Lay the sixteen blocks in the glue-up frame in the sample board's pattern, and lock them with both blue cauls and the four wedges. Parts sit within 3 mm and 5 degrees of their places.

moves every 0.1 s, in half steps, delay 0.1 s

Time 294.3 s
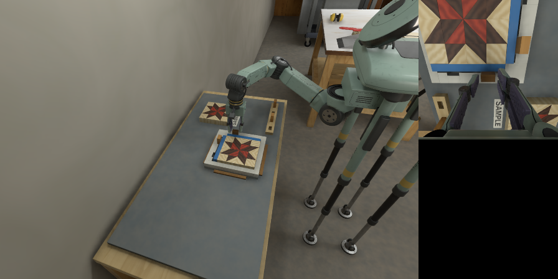C542 R520671460500600500405500532038e580629526

R540482540500474500500
R566492568500454500500
R585498589500440500500e596512571
R595500597500436500500e616506570
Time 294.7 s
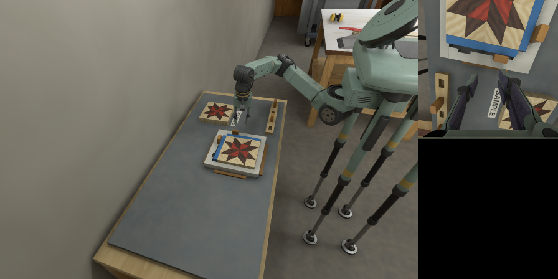C542 R528668468500600500401500513041e588629533

R601500600501432497500e633500563
R604500603501430497500e640506554
R601500602501430497500e646506540
R601502602501430497500e658496523
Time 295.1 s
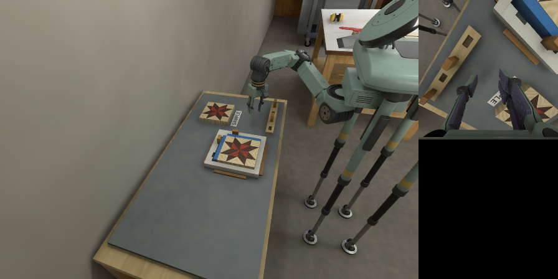C542 R551668492499600500409499459043e615630547

R602506603501430497500e663496508
R601510602501432497500e660496491
R597516597499434498500e648506481
R587520588501440497500e628512474
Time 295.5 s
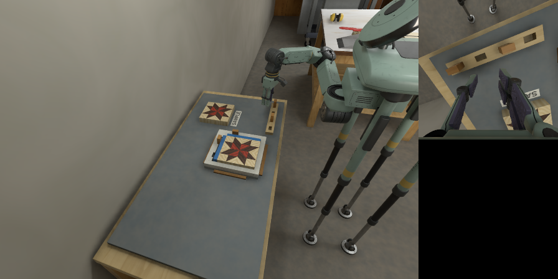C542 R570669511499600500435500424043e649631549

R568518567501454497500e591518479
R543512543501470497500e558508483
R518504519e524496490
R505502507502496499500e507494495
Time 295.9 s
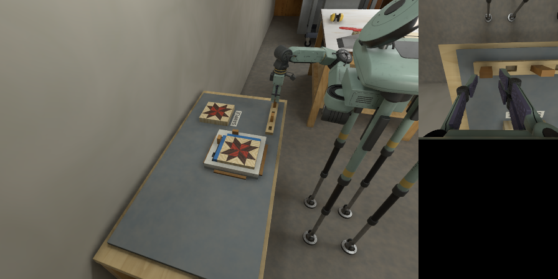C542 R584672525499600500465499406043e670634545

hold
hold
R500500500
R500512500
R503530501499500498500
